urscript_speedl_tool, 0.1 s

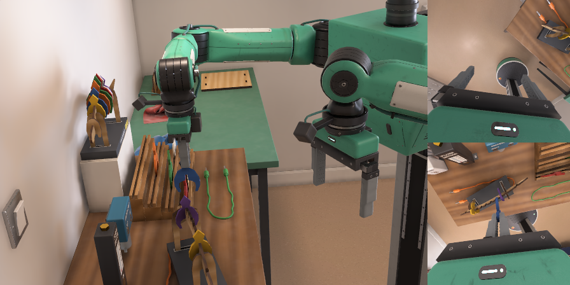R -107 560 1094, 1 100 1, 4 -1 100, 5. L 180 478 779, -1 100 1, -47 -1 89, 110. Camera 852, -3 43 90, 100 7 0

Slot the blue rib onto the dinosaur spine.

speedl(in_tool([-0.030, -0.207, 0.078, 0.01, 0.02, -0.66]), a=5) # right
rq_move(255) # right
speedl(in_tool([0.000, 0.000, 0.000, 0.00, 0.00, 0.00]), a=5) # left
rq_move(0) # left
